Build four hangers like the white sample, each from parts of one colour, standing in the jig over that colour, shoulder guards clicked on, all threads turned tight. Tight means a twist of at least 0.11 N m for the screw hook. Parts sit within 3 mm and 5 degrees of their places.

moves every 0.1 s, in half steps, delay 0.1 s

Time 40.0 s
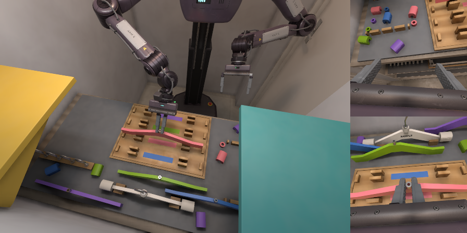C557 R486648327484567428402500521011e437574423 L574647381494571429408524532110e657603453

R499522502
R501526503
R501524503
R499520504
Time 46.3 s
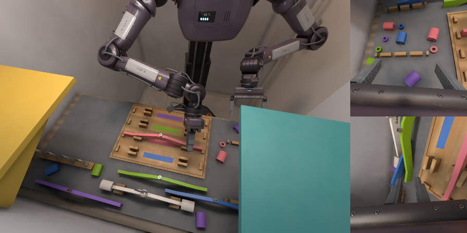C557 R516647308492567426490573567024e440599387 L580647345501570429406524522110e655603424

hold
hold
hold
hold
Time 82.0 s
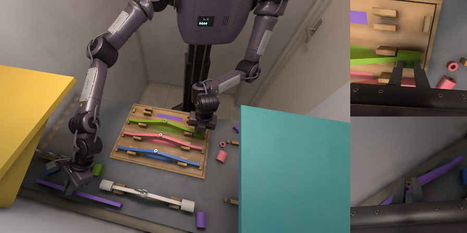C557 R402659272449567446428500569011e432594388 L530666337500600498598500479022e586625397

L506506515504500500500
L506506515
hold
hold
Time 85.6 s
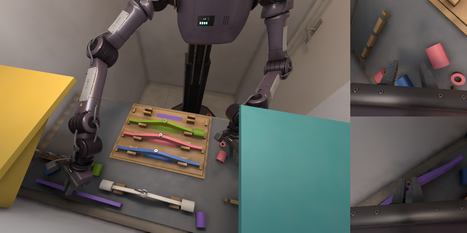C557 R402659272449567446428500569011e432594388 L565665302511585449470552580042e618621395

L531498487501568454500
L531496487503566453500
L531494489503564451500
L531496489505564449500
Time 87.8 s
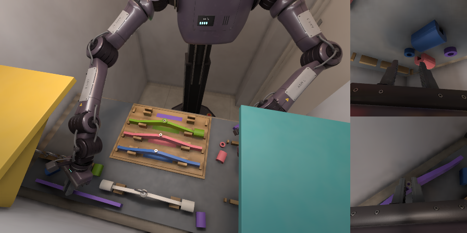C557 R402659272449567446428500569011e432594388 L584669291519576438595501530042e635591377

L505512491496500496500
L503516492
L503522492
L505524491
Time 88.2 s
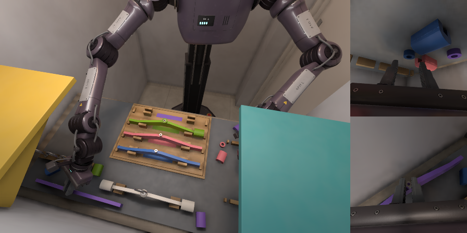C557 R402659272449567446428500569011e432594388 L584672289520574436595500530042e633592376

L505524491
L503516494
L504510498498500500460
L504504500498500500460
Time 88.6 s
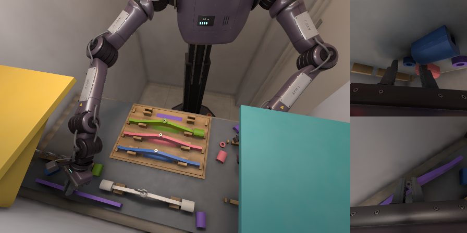C557 R402659272449567446428500569011e432594388 L585677287520574436595500530042e631593375

L502500502500500500460
hold
hold
L500498502500500500471
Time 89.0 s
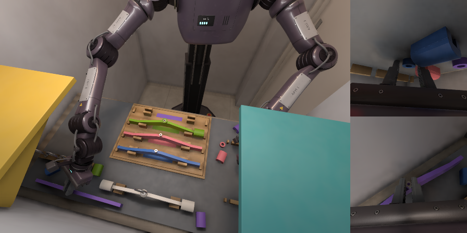C557 R402659272449567446428500569011e432594388 L585678287520574436595500530025e630593375

hold
hold
L502496502
L500486502
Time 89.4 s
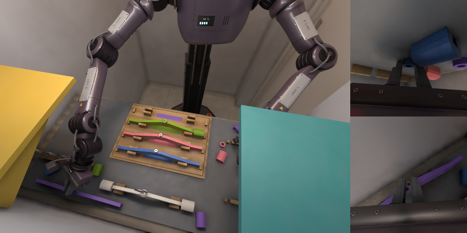C557 R402659272449567446428500569011e432594388 L585678287520574436595500530024e630593375

L496472504500502500500
L477466508500506500500
L455466511500510498500
L425466514502514496500
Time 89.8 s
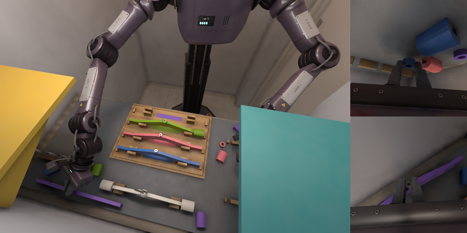C557 R402659272449567446428500569011e432594388 L581672287518574435596500527024e632592375

L404466520503520494500
L390466524504526496500
L386466526504528496500
L386466526504530498500
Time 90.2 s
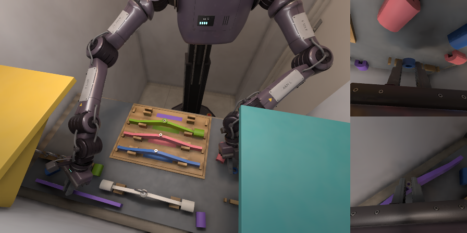C557 R402659272449567446428500569011e432594388 L559664292510575435599495510024e624592371

L386464526506534499500
L384466528508536501500
L384466528508536501500
L384470530506538503500
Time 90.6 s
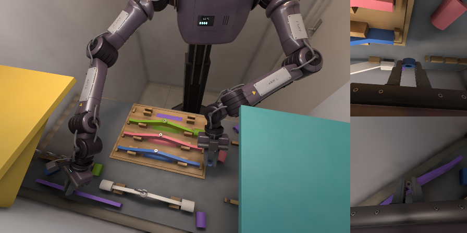C557 R402659272449567446428500569011e432594388 L533657297494578438599495484024e612591367

L383474530505538506500
L383476530503538506500
L383476530501538506500
L390478529497536508500
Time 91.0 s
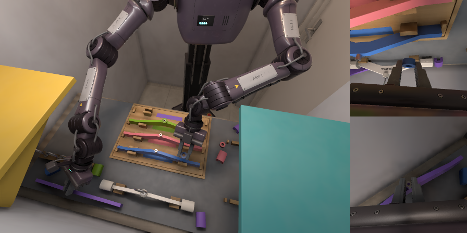C557 R402659272449567446428500569011e432594388 L506652304474579445590498456024e600588364

L400482526493534509500
L418492523493528507500
L438502519494522505500
L461510512496514504500
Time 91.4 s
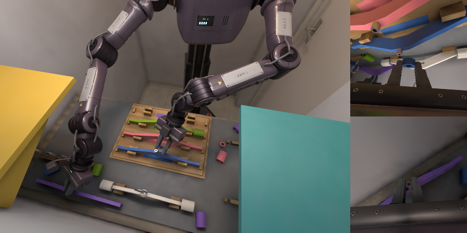C557 R402659272449567446428500569011e432594388 L485649309458576450577500436024e589586363

L483514508496506502500
L496510504
hold
hold
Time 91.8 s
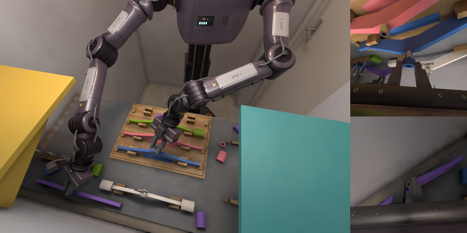C557 R402659272449567446428500569011e432594388 L481652310455574450574499433024e586586364

L502498502
L502500502
L500504500502502500500
L500508500
L502506502
L502506502
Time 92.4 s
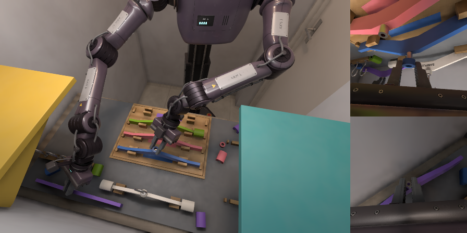C557 R402659272449567446428500569011e432594388 L480653310455575451573500432024e585587364

L502504498
L502500496
L506498499
L509498505
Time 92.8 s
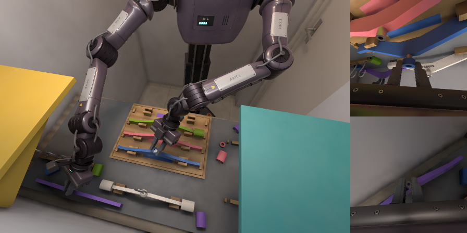C557 R402659272449567446428500569011e432594388 L480654309455575451573500432024e585587364

L505500510
L501500510
L496498504
L494498501
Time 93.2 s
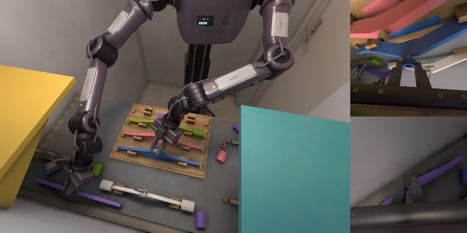C557 R402659272449567446428500569011e432594388 L481654310455575451573500432024e585587364

L500502498
L504506500
L506512501
L504514502
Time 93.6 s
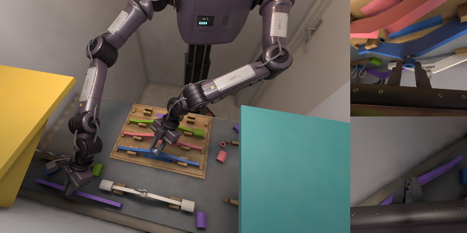C557 R402659272449567446428500569011e432594388 L480655309455575451573500432024e585587364

L502508502
hold
hold
R502484504 L502502502500500500513
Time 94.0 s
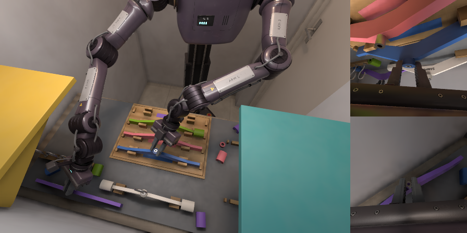C557 R402659272449567446428500569011e432594388 L480657309455574451573500432024e584588365

R506468503498500500500
R515458508494500501500 L502502504
R528458515490500501500
R541454526486500503500
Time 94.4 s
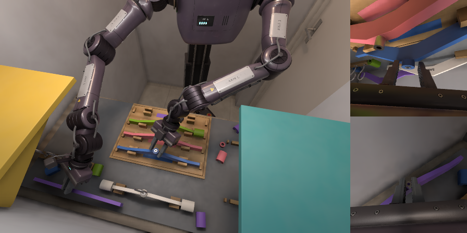C557 R405653273449565444428502569011e430592390 L480658309455575451573500432037e585588365

R552448535482502504500 L502494504
R555442549482504502500 L507480507
R550438559484506502500 L513468511502498502500
R537436567490508501500 L522462516507490507500
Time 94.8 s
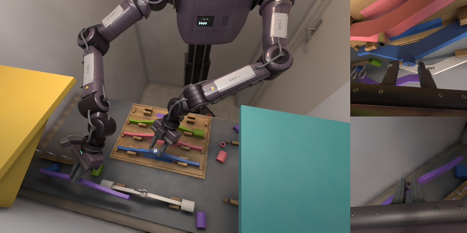C557 R415641282446557438429509570011e423590400 L481655310455574451573500432037e585588364

R524438572496510498500 L530462521513480513500
R523450568498510498500 L543470524520466522500
R532466559496506498500 L549476527527454529500
R545482550494500499500 L555480528532448533500
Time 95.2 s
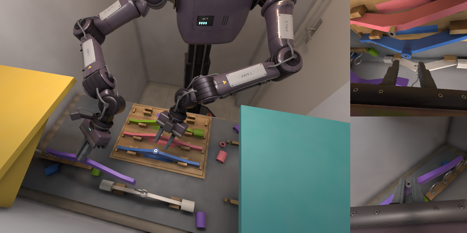C557 R422630297443555439433513573011e417587409 L488648314455575451584518450037e594590364

R554496541494498499500 L559478530534446537500
R549508527494496499500 L562478532534444537500
R542516518494494499500 L564480532534444537500
R537520512494494501500 L560482532534446535500
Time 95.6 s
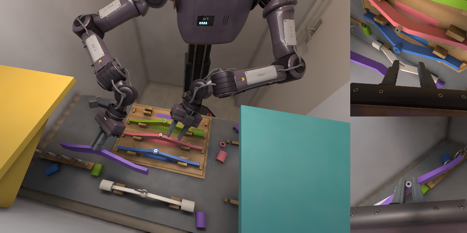C557 R432630304445552435432517571011e416585413 L501643321454575452586550496037e607600371

R537524510496494500500 L557484530531448531500
R535520510496494500500 L551484527525458526500
R530514513496494500500 L547486523518470520500
R526504515 L536488520509482513500
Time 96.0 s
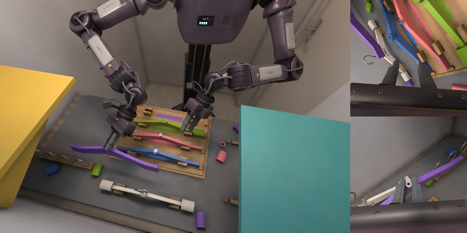C557 R440636306448550430428519567011e415581412 L515639327454575452565565539037e618611382

R524498518 L526490515505492506500
R515498512 L515492508
hold
R502498500
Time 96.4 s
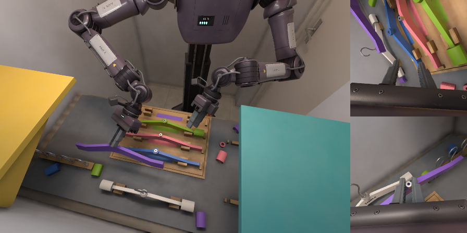C557 R444636308449550430428519567011e415581412 L518638329454575452562566542037e620612384

hold
hold
B499501495
B496504487
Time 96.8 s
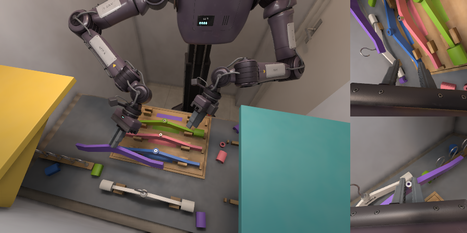C557 R443636308449550430428519567011e415581411 L518638329454575452562566542037e620612384

B493506476
B490508467
B488511458
B486513450
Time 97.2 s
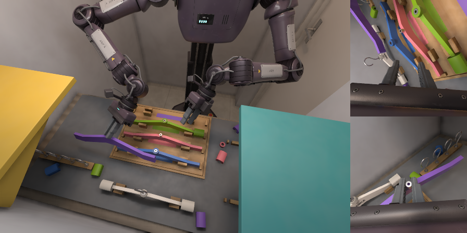C557 R435636320443550435434519572011e415581423 L511638335450575456566566537037e618612382

B485515442
B483517436
B482518431
B481519427
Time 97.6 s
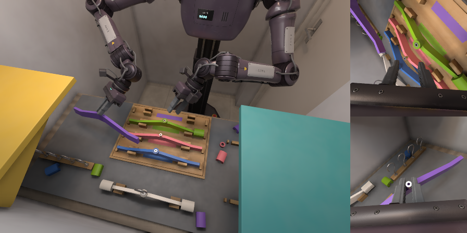C557 R420636349432550446449519583011e419581452 L497638349443575466572566524037e611612376

B480520424
B480520423
B480520422
B480520423
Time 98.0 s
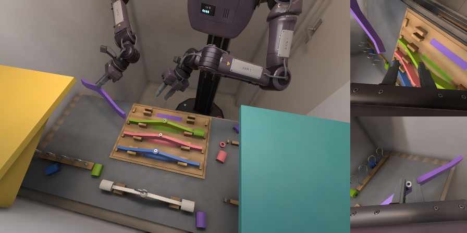C557 R409636389421550464470520593011e431581489 L484638371437575480575566506037e601612370

B480520425
B481519428
B482518432
B483516438
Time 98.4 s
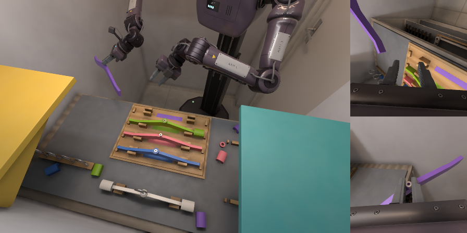C557 R407636429415550483492520598011e453581522 L476638394434575495575566489037e590612366

R503498500 B485514445
B488512453
B490510460
B491508469
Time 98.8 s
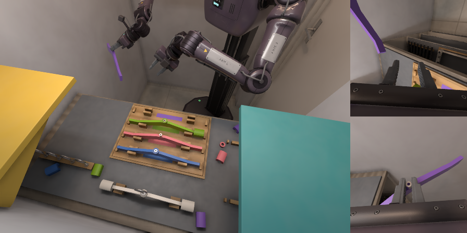C557 R412636458413550497508520598011e473581542 L474638412434575506572566477037e581612365

B494505479
B497503489
hold
hold
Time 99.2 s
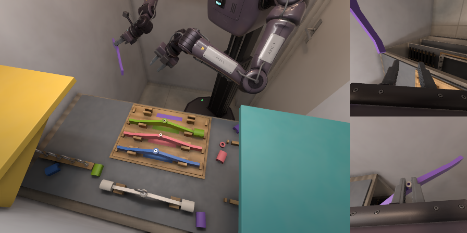C557 R415636467413550502513520597011e483581550 L474638418434575510570566473037e577612365

hold
hold
hold
hold
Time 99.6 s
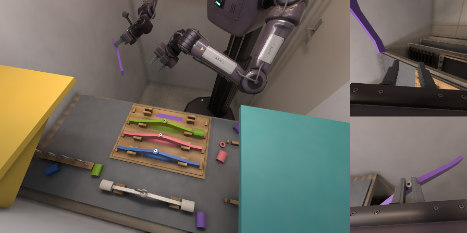C557 R414636467413550502513519597011e482581550 L474638417434575510570566473037e577612365

hold
hold
R503498499 E501500
E516500
E544500
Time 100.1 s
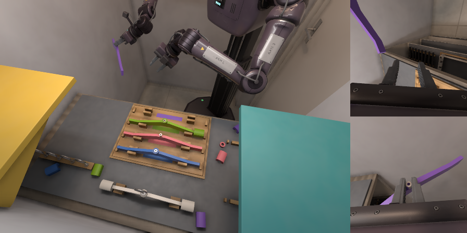C557 R414636467413550502513519597011e482581550 L474638417434575510570566473037e578612365

E578500
E606500
E619500
E615500
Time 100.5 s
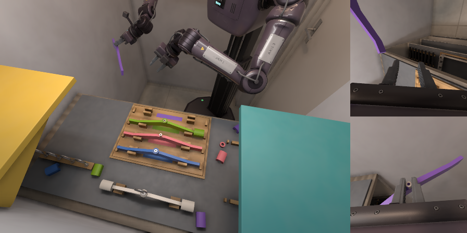C557 R415636467413550502513519597011e482581550 L474638417434575510570566473037e578612365

E593500
E559500
hold
hold
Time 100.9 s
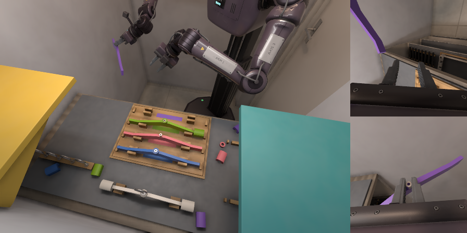C557 R414636467413550502513519597011e482581550 L474638417434575510570566473037e578612365

hold
hold
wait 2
L513500487504494499500
L521502474512484498500
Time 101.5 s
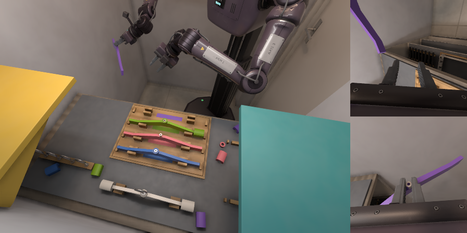C557 R414636467413550502513519597011e482581550 L474638417434575510571566474037e578612365

L526502462522470497500
L529500453532456494500
L531502446538444494500
R504498499 L530502444542438495500
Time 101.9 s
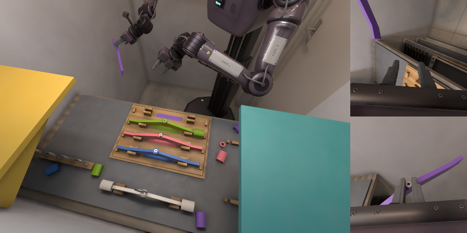C557 R415636467413550502513519597011e482581550 L479638409435575507576565500037e585614365

R514498485500498500500 L531502440544434494500
R528498468502496499500 L531502440545432496500
R543498444506490498500 L534504441544432499500
R556500421508484498500 L534504441544432500500
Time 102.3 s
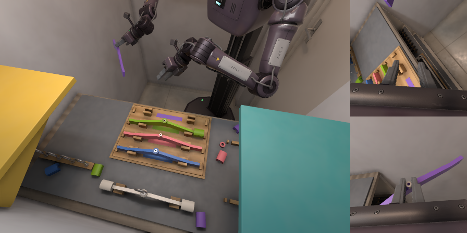C557 R417636463414550501512519597011e482583548 L485639397436577501563553557037e593619368

R568500405510478497500 L537504438542432501500
R576500396509474495500 L539506437541432504500
R579500393509472495500 L541506438542432506500
R581500392510470497500 L542506436542432506500
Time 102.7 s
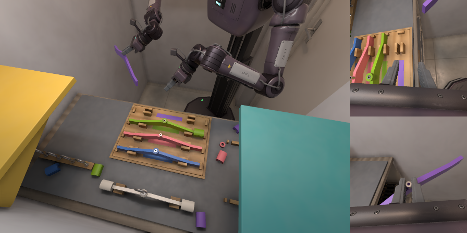C557 R433637440416554489494511599011e476591533 L494641381437577492515523596037e606624373

R581500392508470498500 L544506435540432508500
R581504394508470498500 L546508435538432509500e538516534
R583504393508468498500 L548510432537432509500e533516538
R582506396506468498500 L548508434535432510514
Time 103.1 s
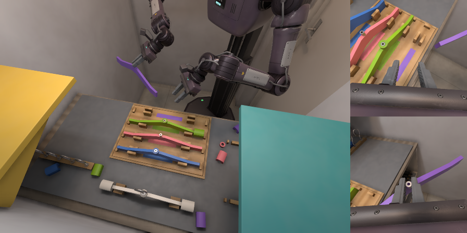C557 R449638419421556476474505597011e474596520 L502642368438577484470496595037e613626378

R583508398505468496500 L549508432533432510500
R585508397505470496500 L549510432533430510500
R585508397507470496500 L551510431531430511500
R585508399507468496500 L551508429528430510500
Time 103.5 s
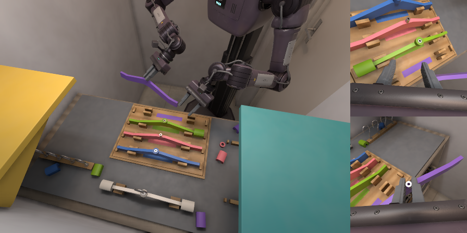C557 R467639395430559461452501588011e475602501 L513645352444578473428469562051e617629387

R585508403504468494500 L551508429526428508500
R578508410504472494500e536518430 L549508432523426507500
R568514425504476494500e535516440 L550506433520424510500
R553516443503480495500e525504452 L551504437518424511500
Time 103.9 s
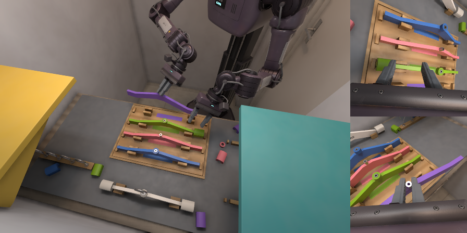C557 R488642370444565448431499573011e484607480 L526648334458582461411454499051e612633397

R533518464501488496500 L554504440516424512500
R516520484501494497500 L554504445513424515500
R507512496 L558506452512426519500
L562508457511426522500
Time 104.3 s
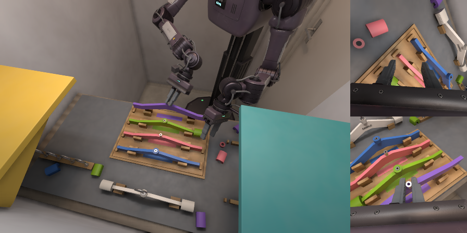C557 R494646363450567445426500567011e486607475 L536649322474584453429450451051e613633397

L566508462510426526500
L565508468511428528500
L566510477512430532500
L569512480513430534500
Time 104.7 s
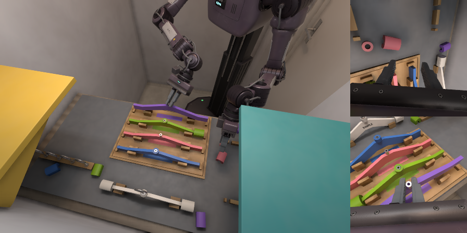C557 R494647363450567445426499567011e486606475 L553652312486585450485448416051e618633401

L571514486513430534500
L570514488514432536500e470508550
L573514491514432536500
L572516494515434535500
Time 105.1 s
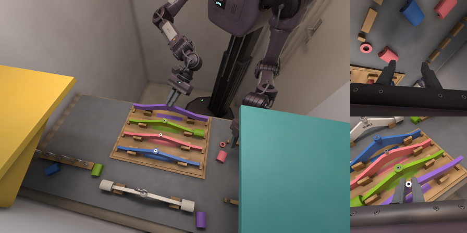C557 R494647363450567445426499567011e486606475 L566656308489587453538460417051e614634410

L570520494517436534500
L566522496517440532500
L556520497515448527500
L544520499513460521500
